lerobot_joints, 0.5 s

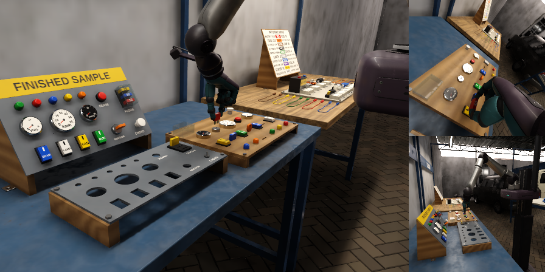R joints 8 57 17 95 111 -57 -34, 536 -75 91, 1 0 -100, 0 -100 0, 13, tips 15 28 124, 15 67 125, 7 45 62, -10 43 56, -22 42 51. Torso joints 866. Base. Camera 58 682 335, 53 -78 -33, -82 -57 4
{"j1.pos": 8.2, "j2.pos": 57.3, "j3.pos": 17.3, "j4.pos": 95.3, "j5.pos": 111.4, "j6.pos": -57.2, "j7.pos": -33.8, "grip.pos": 13, "thumb_x.pos": 15.1, "thumb_y.pos": 28.3, "thumb_z.pos": 124.1, "index_x.pos": 15.5, "index_y.pos": 67.1, "index_z.pos": 125.2, "middle_x.pos": 6.8, "middle_y.pos": 45.2, "middle_z.pos": 62.3, "ring_x.pos": -9.8, "ring_y.pos": 42.6, "ring_z.pos": 56.1, "little_x.pos": -22.1, "little_y.pos": 41.9, "little_z.pos": 51.2, "t1.pos": 866.4, "forward.pos": 0.0, "left.pos": 0.0, "turn_left.pos": 0.0}

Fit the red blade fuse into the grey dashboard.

{"j1.pos": -3.9, "j2.pos": 62.9, "j3.pos": 22.2, "j4.pos": 86.3, "j5.pos": 117.4, "j6.pos": -67.0, "j7.pos": -28.9, "grip.pos": 0, "thumb_x.pos": 16.2, "thumb_y.pos": 42.0, "thumb_z.pos": 120.4, "index_x.pos": 17.0, "index_y.pos": 53.8, "index_z.pos": 121.2, "middle_x.pos": 6.8, "middle_y.pos": 44.4, "middle_z.pos": 63.0, "ring_x.pos": -10.0, "ring_y.pos": 42.1, "ring_z.pos": 56.5, "little_x.pos": -21.7, "little_y.pos": 41.9, "little_z.pos": 51.2, "t1.pos": 866.1, "forward.pos": -0.2, "left.pos": 0.1, "turn_left.pos": 0.0}
